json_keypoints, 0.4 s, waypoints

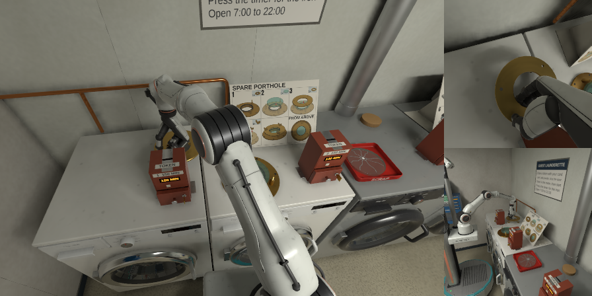R 660 346 923, -40 53 -75, 39 -64 -66, 11, tips 22 59 172, 34 93 179, 8 89 179, -14 61 80, -31 59 72. Base. Head -6 46. Camera 24 150 1586, 69 -7 -72, -10 -99 0
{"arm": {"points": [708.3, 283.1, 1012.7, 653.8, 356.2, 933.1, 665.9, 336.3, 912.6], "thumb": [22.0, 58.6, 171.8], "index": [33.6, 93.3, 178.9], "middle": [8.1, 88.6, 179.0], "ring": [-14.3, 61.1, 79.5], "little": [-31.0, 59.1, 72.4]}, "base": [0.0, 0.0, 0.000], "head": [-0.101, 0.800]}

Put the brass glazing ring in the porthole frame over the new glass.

{"arm": {"points": [717.7, 274.4, 1080.3, 675.6, 345.3, 992.5, 682.5, 331.2, 980.1], "thumb": [24.9, 75.3, 165.0], "index": [31.2, 72.4, 172.3], "middle": [7.5, 72.2, 170.9], "ring": [-14.9, 61.1, 79.6], "little": [-30.2, 58.6, 73.1]}, "base": [-0.1, -0.1, 0.000]}
